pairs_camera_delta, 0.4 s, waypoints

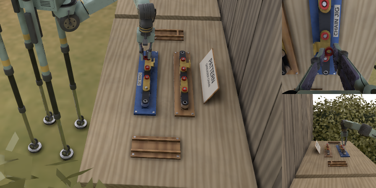R 23 -193 1700, 0 73 69, -100 -4 4, 20. Base. Camera 1125, -1 -73 -68

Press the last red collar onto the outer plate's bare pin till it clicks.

position x=+1 y=+99 z=-104 rotation rx=-0.3 ry=+0.3 rz=-0.2 grip=-10 | base forward=+0 left=+0 turn_left=+0.0
